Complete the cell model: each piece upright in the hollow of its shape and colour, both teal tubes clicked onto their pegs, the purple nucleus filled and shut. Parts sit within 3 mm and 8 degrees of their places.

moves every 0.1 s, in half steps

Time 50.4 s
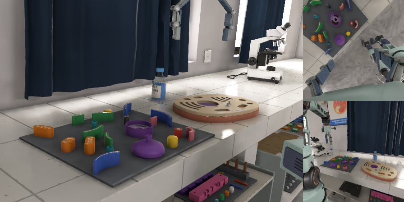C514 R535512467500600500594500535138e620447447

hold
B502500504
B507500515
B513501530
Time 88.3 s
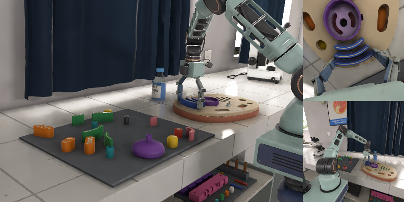C514 R545586582500600500554499416127e552480503

hold
R500502500500500500510
R500502500500500500509
hold
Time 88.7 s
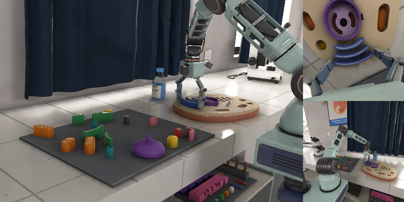C514 R545587582500600500554500416137e552480503

hold
R500492500
R500482500
R492468495500496500500
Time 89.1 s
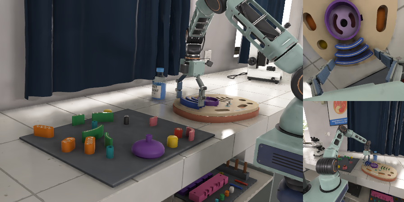C514 R544584582500600500554499416136e552479502

R479456490500490500500
R454454477502480498500
R428462460502466496500
R405474448502456496460e481496452
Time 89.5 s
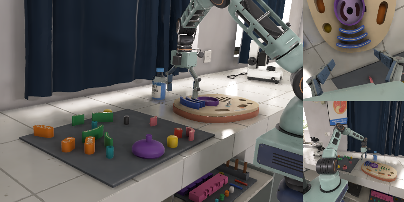C514 R532575575502600501570500429136e553475496

R395484443504452496460
R393492443504452496460
R393494443504452496460
R391498442504450496460
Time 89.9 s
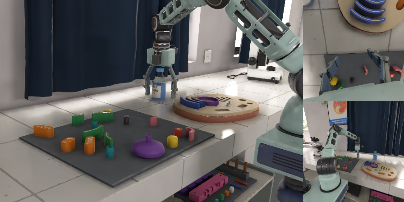C514 R509573563504600506591499459095e548476486

R391498442506450499460
R393500443506452501473
R392500440506450501500
R393502443504450500500e474530479
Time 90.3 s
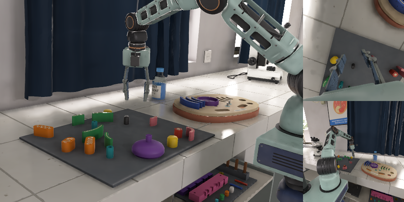C514 R485573550501599511600499496060e543480481

R393502443504450502500
R391502442506452503500
R391502442506450503500
R392506440506450505500
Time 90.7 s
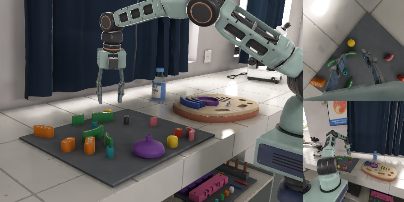C514 R459574536494599515593499537060e535491478

R397510445506452505500
R403512448504456504500
R418516457504462504500
R441520470502472504500
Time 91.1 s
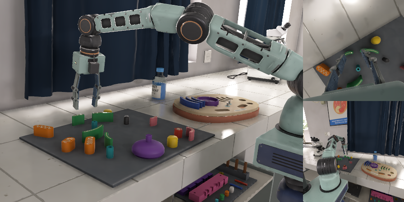C514 R442576527489598516579499561060e531501480

R460522480502482504500
R477520490500490502500
R490516495500496502500
R498512500
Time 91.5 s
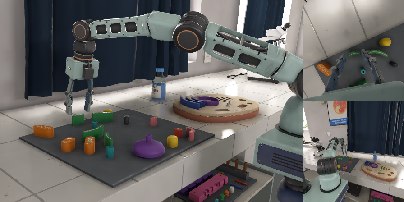C514 R438580525486598515575500566060e529507481

hold
hold
hold
R500510500
R500520500
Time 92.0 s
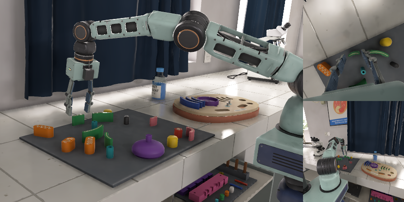C514 R438581525486598515575501566060e529507481

R500526500
R500524500
R502518500
R502510500500500500481
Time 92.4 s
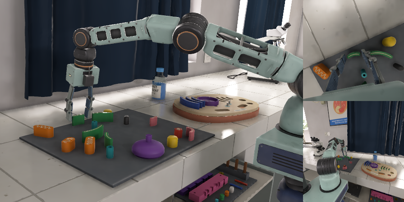C514 R438586525486598515575500566060e528508480

hold
hold
hold
hold
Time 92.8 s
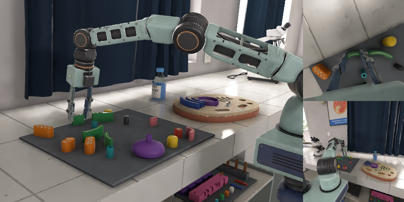C514 R438587525486598515575501566048e528508480

hold
R500498500
R500488500500500500490
R502474502500498500500
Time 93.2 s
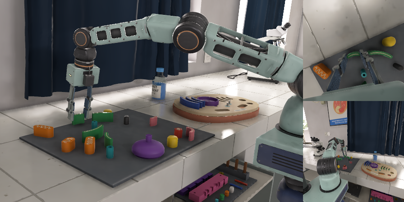C514 R438585525486598515575501566047e528508480

R511454507500496500500
R526442517500494500500
R551438533500488500500e531426493
R573444550500482498500e543414496
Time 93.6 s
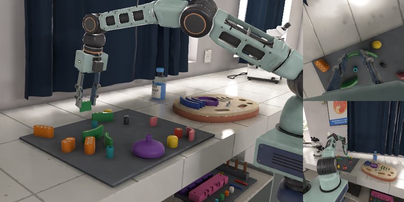C514 R446573530484598514570501571047e533497480

R590456560500478498500e552412505
R602468567500474498500e559416516
R606482567500474498500e560430524
R605490569500474498500e559440530
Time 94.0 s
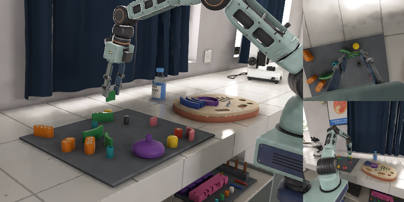C514 R468567544482598511555500583047e545478483

R605494569500474498500e557452536
R607496570498472498500e554460540
R608500568498472498500
R607500570500472498500
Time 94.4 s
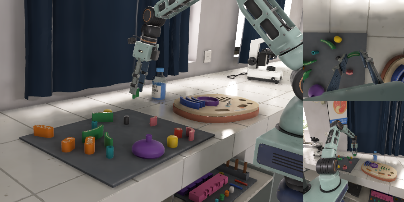C514 R491567559480598507536501593047e558469491

R607500570500474500500
R606500567500474500500
R606500567500472498500
R606500567500472498500
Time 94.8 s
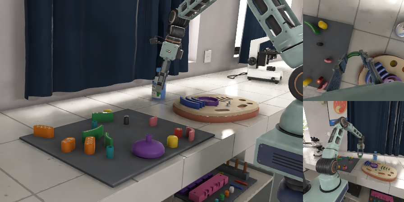C514 R515567574479598503516501599047e569465501

R605500569500474498500e536500544
R607500570500474500500e534504544
R606500567500472500500e533510548
R606500567500472498500
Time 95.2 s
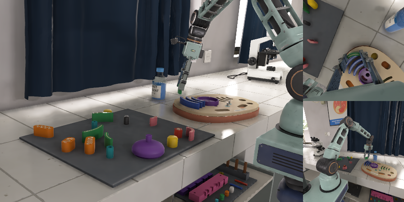C514 R538566589479598498496501600047e577465511

R607502570500472498500
R606502567502474500500
R608502568502474500500
R608500568500474500500
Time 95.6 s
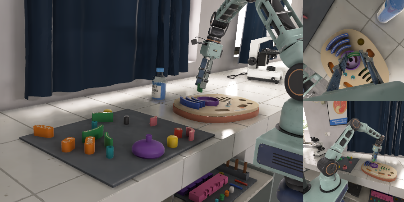C514 R561567603480598495476500597047e586470523

R606504567500472500500
R608506568500472500500e542550563
R608510566502474500500
R600516563502476500500
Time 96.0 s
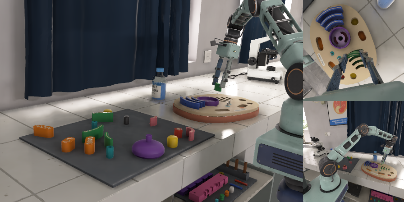C514 R585568618481598491456500590047e596481537

R585522555500478500500
R568526545500482498500
R545530529502488498500
R526528517502494500500
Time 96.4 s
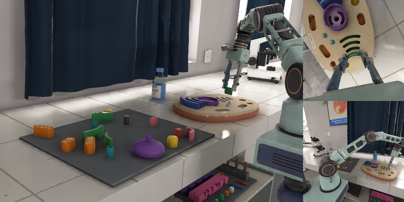C514 R598574627482598488446500584047e604494548

R511522507
R502516502
hold
R498502500
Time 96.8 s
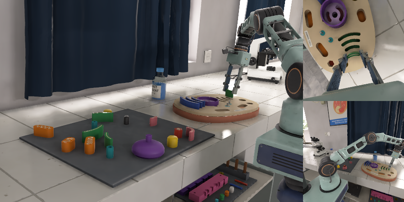C514 R598577627483598489446500584047e605496549

hold
hold
R502502500500498500500
R502506498
R502508498
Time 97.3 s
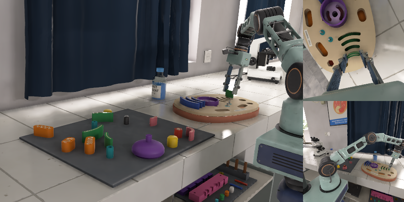C514 R599578627483598488445500583047e605496549

R500508500
R500510500
R500510500
R500508500
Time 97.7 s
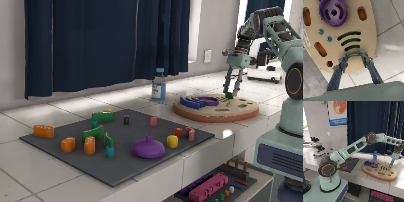C514 R599580627483598488445500583047e605497549

R500508500
R500510500
R500510500
R500506500
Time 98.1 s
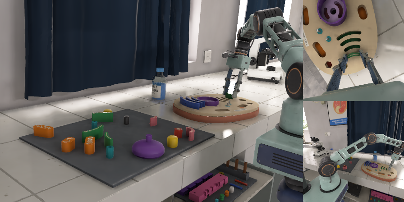C514 R599582627483598488445500583047e605497549

hold
hold
R500502500500500500510
hold
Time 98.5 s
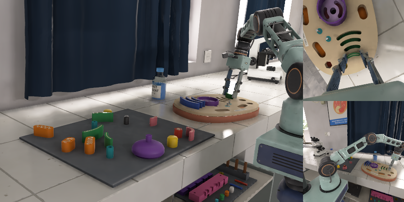C514 R599582627483598488445500583053e605497549

hold
hold
R500492500
R500482500
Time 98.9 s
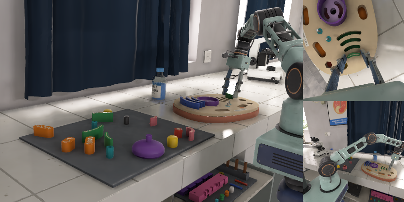C514 R599581627483598488445500583057e605497549

R494468495
R486458484
R468458464500502498500
R448468440e457424445
